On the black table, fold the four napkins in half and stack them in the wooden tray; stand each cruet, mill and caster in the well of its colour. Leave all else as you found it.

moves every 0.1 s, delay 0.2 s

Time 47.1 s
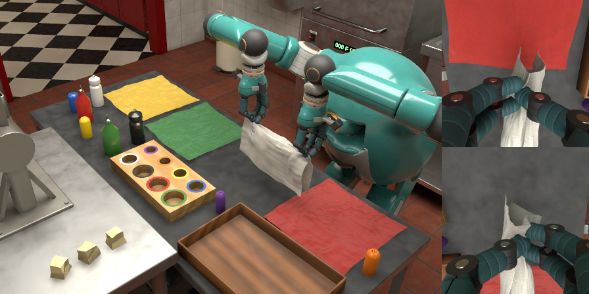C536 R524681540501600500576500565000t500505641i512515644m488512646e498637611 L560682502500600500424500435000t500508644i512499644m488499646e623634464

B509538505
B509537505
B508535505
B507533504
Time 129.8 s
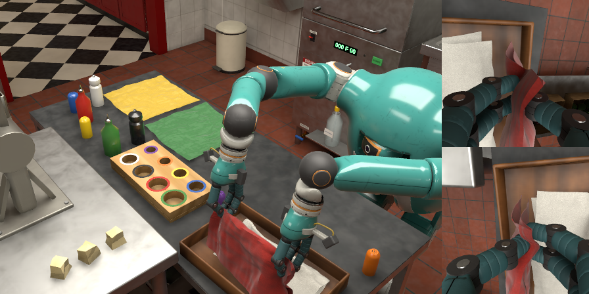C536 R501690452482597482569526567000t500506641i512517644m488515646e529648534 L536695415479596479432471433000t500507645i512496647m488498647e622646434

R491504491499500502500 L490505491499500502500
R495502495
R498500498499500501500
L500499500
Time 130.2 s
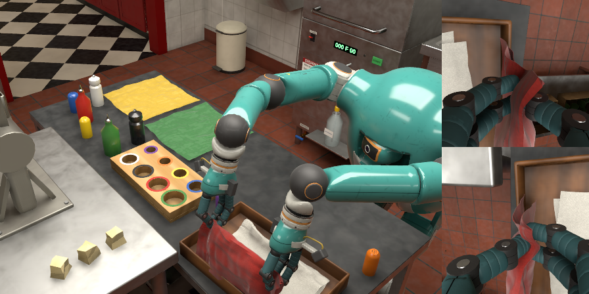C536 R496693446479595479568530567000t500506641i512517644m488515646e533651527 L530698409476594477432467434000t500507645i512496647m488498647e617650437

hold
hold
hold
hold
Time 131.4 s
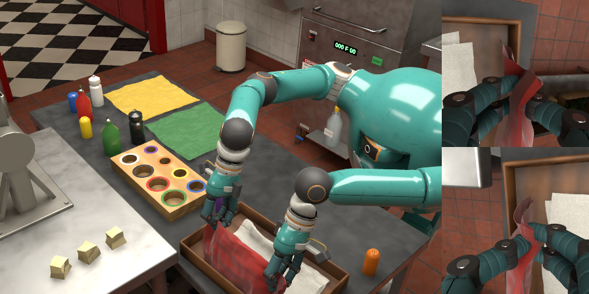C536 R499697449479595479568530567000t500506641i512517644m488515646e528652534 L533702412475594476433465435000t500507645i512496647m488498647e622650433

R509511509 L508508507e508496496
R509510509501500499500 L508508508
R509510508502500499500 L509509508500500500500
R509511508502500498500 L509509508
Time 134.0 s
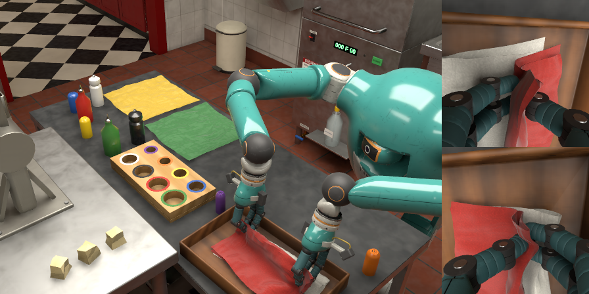C536 R517716467488598488570517569000t500501641i512515645m488514646e517657549 L550718428473593474434463435000t500507644i512495646m488496646e637650424

Rt500491501 Lt500507501i500492501m500492501
Rt500498500i500501500 Li500498500m500498500
Lt500499500i500501500
R500500500501500499500t500501500 L500500501501500499500
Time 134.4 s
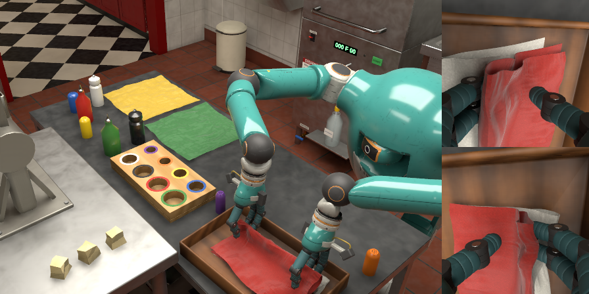C536 R517716467488598488570517569025t500478646i512520646m488520647e517657549 L550718428473593474434463435027t500522646i512479647m488479647e637650424

R500500501502500498500t500501500 L501500501502500498500t500499500m500501500
R501500501502500498500 L502500501504500496500
R502500501503500497500 L502499502505500495500
R502499502504500495500 L503499504507500493500
R503499503506500494500 L504500505508500491500
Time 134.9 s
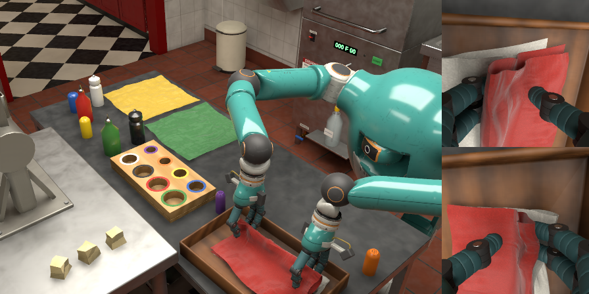C536 R517716467490599490571514569024t500479646i512520646m488520647e518657548 L550718428476594477433467434025t500521646i512480646m488480647e636651425

R503499503507500493500 L505500504510500489500
R504499502507500492500 L505499504511500489500
R504499503507500492500 L505499505511500489500
R503500504507500493500 L505500505510500489500
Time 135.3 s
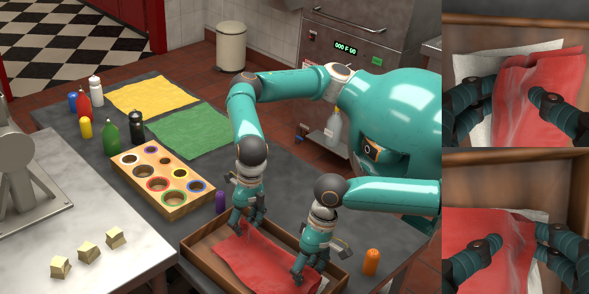C536 R518716468498600498571503570024t500479646i512520646m488520647e519658544 L552718430488599488430484431024t500521646i512480646m488480647e633652426

R503499503507500493500 L505500505510500489500
R503499503508500493500 L505500505510500489500
R503500503507500493500 L504499504510500490500
R502500502505500495500 L504500504508500491500
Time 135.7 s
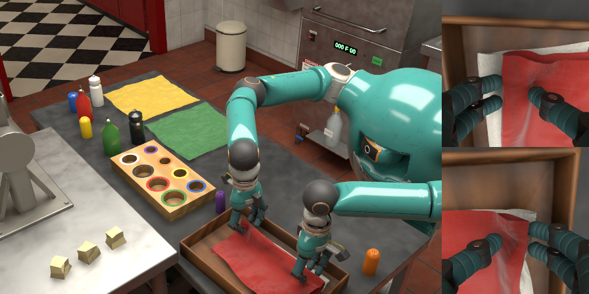C536 R520716470509599509571487570024t500479646i512520646m488520647e522659540 L555717433504600504429506430024t500521646i512480646m488480647e627654428

R502500502504500496500 L503500503506500494500
L502500502504500496500
R501500501501500499500
hold
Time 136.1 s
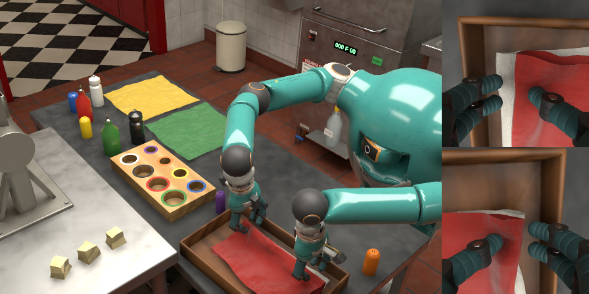C536 R522716471518597517569475568024t500479646i512520646m488520647e525661535 L557717435517597517431524432024t500521646i512480646m488480647e622657431

hold
hold
R499493499499500501500 L500494500498500501500
R499486499498500503500t500499500i500501500m500502500 L500486499497500503500t500502500i500499500m500499500
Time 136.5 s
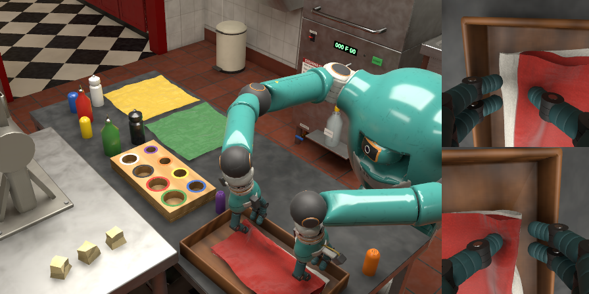C536 R522716472519597518569474568024t500479646i512520646m488520647e525661535 L557717435518597518431526432024t500521646i512480646m488480647e621658432

R500478500496500505500 L500478499496500504500
R501473501495500505500t500497500i500503500m500503500 L500473500495500505500t500503500i500497500m500497500e509479499
R501470501494500505500 L500469502495500506500
R501470501495500505500t500496500i500504500m500503500 L502469502495500505500t500503500i500496500m500496500
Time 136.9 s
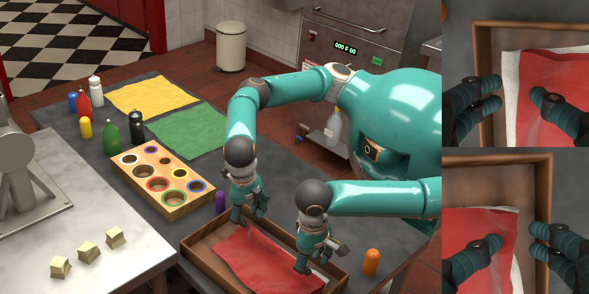C536 R522709471514598514570480569026t500478646i512521646m488521647e524658537 L557710435514598514430520431027t500523646i512479646m488479647e623654431

R502471502496500505500m500503500 L503471502496500504500
R503471504496500504500t500496500i500504500m500504500 L504470502496500504500t500504500i500496500m500496500
R504471505496500504500 L505470504496500505500
R505471506496500504500t500497500i500503500m500503500 L506471505496500505500t500503500i500497500m500497500
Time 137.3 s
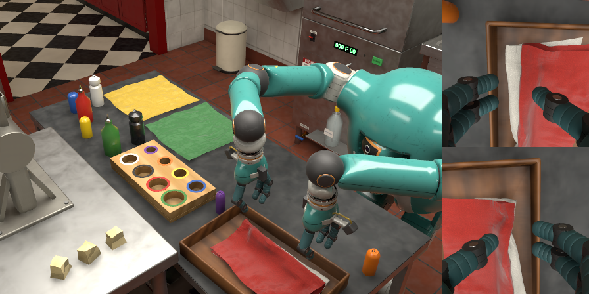C536 R522696472506600506571491570033t500474646i512525647m488524647e523650541 L557697435507600507429510430033t500526646i512475646m488476647e628645431

R504477505497500504500 L505476504496500504500
R503484504498500503500 L504483502i500499500
R501492502499500501500 L502492501499500501500
R500497500 L501498500
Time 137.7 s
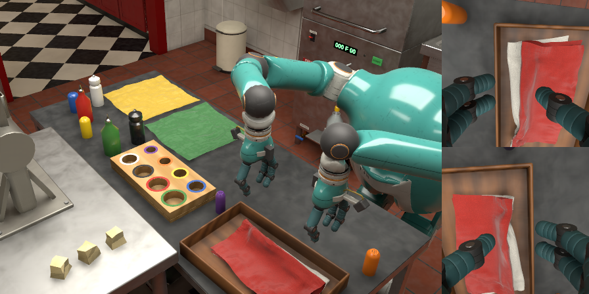C536 R524685474501600501571499570039t500471646i512528647m488528647e522644546 L560686437500600500429501430040t500529646i512472647m488473647e633639431

hold
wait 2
B500499500
B499496500
B498494499
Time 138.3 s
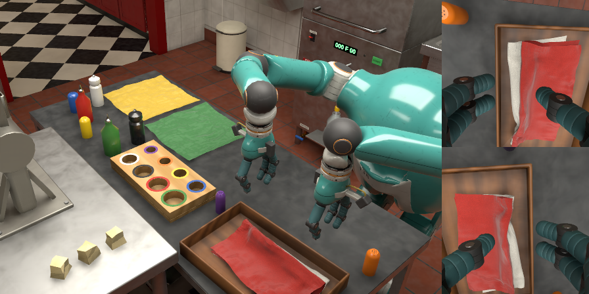C536 R524683474500600500571500570040t500471646i512528647m488528647e522643547 L560685437500600500429500430040t500529646i512472647m488472647e634638431

B496491499
B496488498
B495486498
B494484498
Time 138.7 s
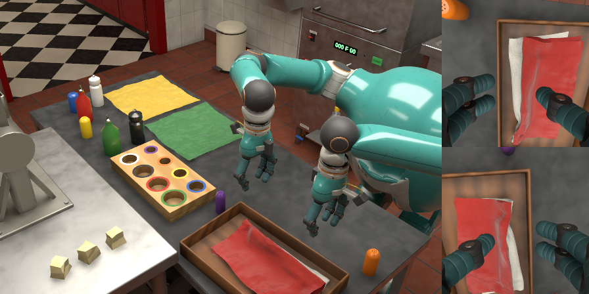C536 R523684477500600500571499570040t500471646i512528647m488528647e521643549 L559685440500600500429500430040t500529646i512472647m488472647e633638433

B493481498
B493479497
B492477497
B491475497
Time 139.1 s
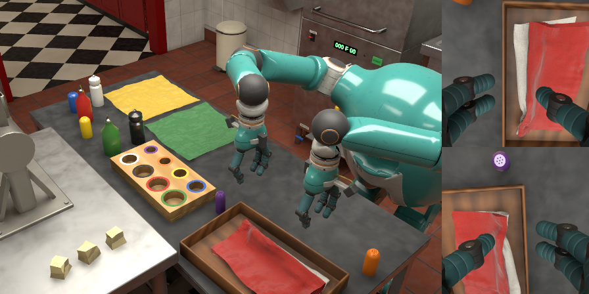C536 R519684484500600501572499570040t500471646i512528647m488528647e519643557 L555685447500600500428500430040t500529646i512472647m488472647e629638440

B490473497
L500499501 B490471496
B489469496
B489467496
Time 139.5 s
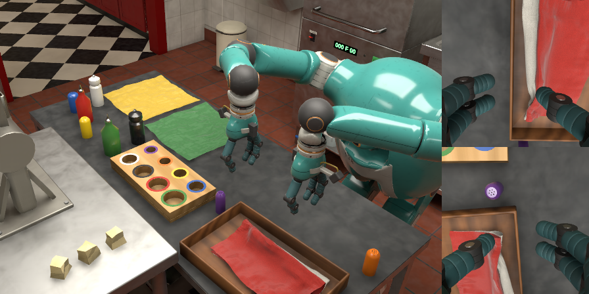C536 R514684496500600500572500569040t500471646i512528647m488528647e514643569 L550685458500600500427500431040t500529646i512472647m488472647e624638450

B488466496
B487465496
B487463495
B487462495
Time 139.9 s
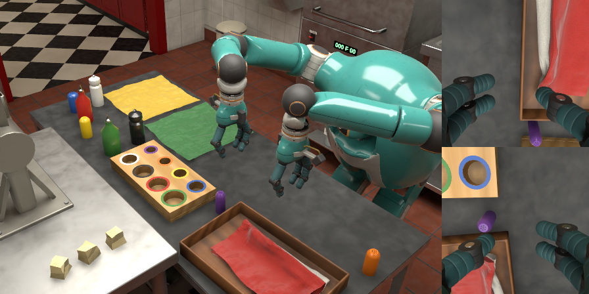C536 R508684511500600500573500568040t500471646i512528647m488528647e509643584 L543685473500600500427500432040t500529646i512472647m488472647e616638464

B486462495
B486461495
B486460495
B486460495
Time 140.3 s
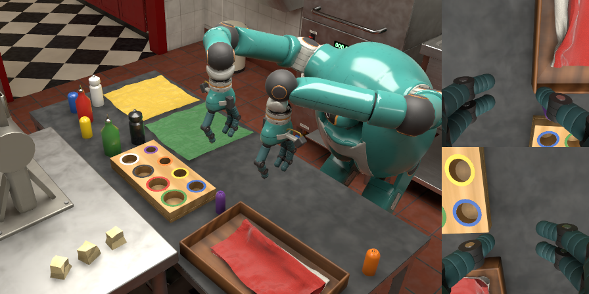C536 R500684529500600500574499567040t500471646i512528647m488528647e502643602 L535685490500600500426500433040t500529646i512472647m488472647e609638481

B486460495
B486460495
B485460495
B485460495
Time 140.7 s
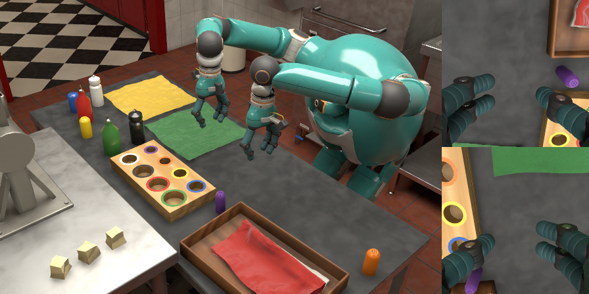C536 R493684548500600500575500566040t500471646i512528647m488528647e496643621 L527685509500600500425500434040t500529646i512472647m488472647e600638498

B486460495
B487461495
B487462495
B487463495
